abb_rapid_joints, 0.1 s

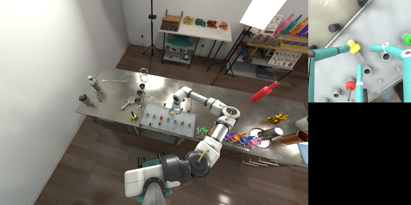R joints 77 59 -96 93 -98 73 44, 500 -297 76, 0 0 -100, -99 16 0, 46, tips 0 -29 200, 26 15 200, -26 15 199. Torso joints 541. Base. Camera 41 -22 1148, 49 -8 -87, -17 -98 0
MoveAbsJ [76.9,59.0,-95.7,92.7,-98.1,73.4,44.5], vmax, fine, tool0;
g_MoveTo 46.3;
Set_thumb [0.0,-29.4,199.8];
Set_index [25.6,14.9,199.5];
Set_middle [-25.7,14.8,199.1];
Set_torso [540.6];
Set_base [0.0,0.0,0.0];

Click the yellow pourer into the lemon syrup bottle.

MoveAbsJ [77.2,58.8,-95.9,90.9,-97.4,73.3,63.4], vmax, fine, tool0;
g_MoveTo 46.2;
Set_thumb [0.0,-29.3,199.9];
Set_index [24.9,14.5,199.4];
Set_middle [-25.8,15.0,199.1];
